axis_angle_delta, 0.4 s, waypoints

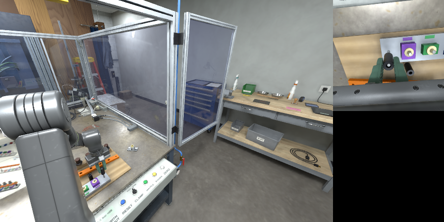R 514 -200 99, 0 0 -100, 0 100 0, 20. Base. Camera -106 -69 707, 61 -67 -42, -74 -67 0

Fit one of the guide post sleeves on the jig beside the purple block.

position: 0.0 0.0 -3.2; rotation: -0.81 -0.58 0.02 0.4; gripper: 1.0
base: 0.0 0.0 0.0
